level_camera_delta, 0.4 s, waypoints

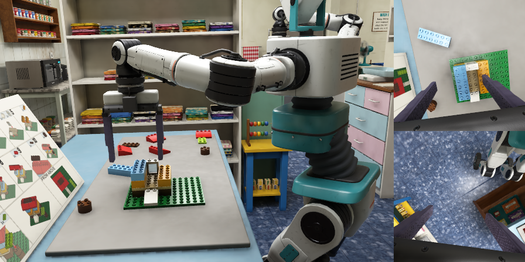R 368 141 1573, 0 100 0, -62 0 -78, 128. L -163 273 829, 0 100 0, 100 0 5, 112. Base. Camera 1222, -1 25 97, 100 3 0

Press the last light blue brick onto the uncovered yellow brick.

R500500500 L462490575500527500500 B500500500
